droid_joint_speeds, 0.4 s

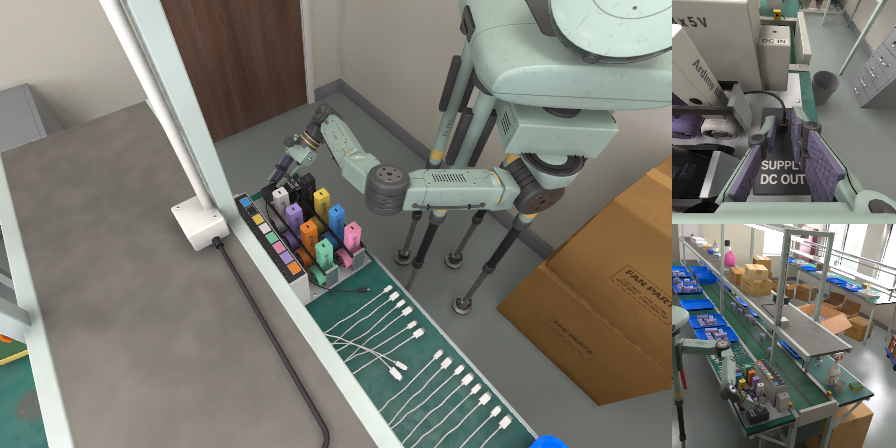R joints 74 95 100 85 132 97 -111, 97 -668 99, 49 -60 -63, -76 -65 3, 19. Torso joints 617. Base. Camera 831 -431 928, -57 -4 -82, -8 100 0

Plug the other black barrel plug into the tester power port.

[-0.02, 0.17, -0.23, 0.13, -0.24, 0.16, 0.12, 0.88, 0.000, 0.000, 0.000, 0.000]
